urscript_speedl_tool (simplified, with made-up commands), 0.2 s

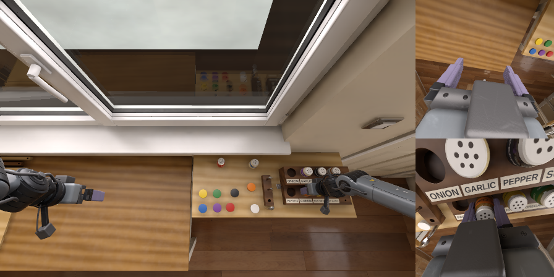R 484 916 82, 0 100 0, 100 0 0, 40. L -388 599 39, 0 100 0, 100 0 0, 94. Base. Head 0 69. Camera 985, 0 93 36, 100 0 0

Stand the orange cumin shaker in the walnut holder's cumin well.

right: speedl(in_tool([-0.001, 0.001, 0.081, 0.01, 0.01, 0.00]), a=5)
right: rq_move(113)
left: speedl(in_tool([0.000, 0.000, 0.000, 0.00, 0.00, 0.00]), a=5)
left: rq_move(0)
set_base([0.000, 0.000, 0.00])
set_head([0.00, 0.00])
